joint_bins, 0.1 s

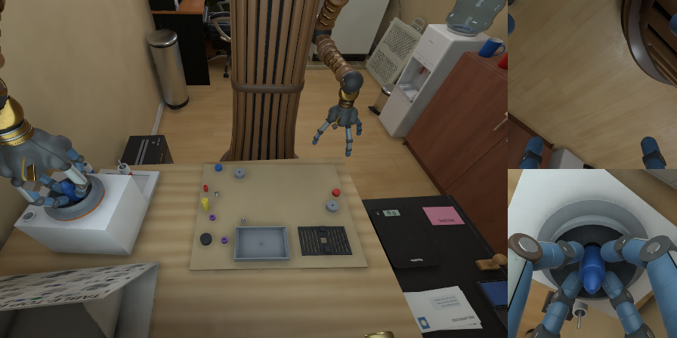R joints 65 95 -113 85 97 -68 121, 683 -552 987, 0 1 -100, -23 -97 -1, 33, tips 0 -26 178, 26 0 179, 0 26 178, -26 0 179. L joints 0 -46 9 138 0 -91 95, 200 322 752, 0 11 -99, 20 -97 -10, 195, tips 0 110 179, 110 0 179, 0 -110 179, -110 0 179. Torso joints 423. Base. Camera 1036 -112 1492, -65 4 -76, 1 100 4

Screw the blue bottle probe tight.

129 126 131 127 126 125 89 46 128 128 128 128 128 128 128 128 128 129 128 128 128 128 128 128 128 128 128 255 128 128 128 128 128 128 128 128 128 128 128 128 128 128 128 128
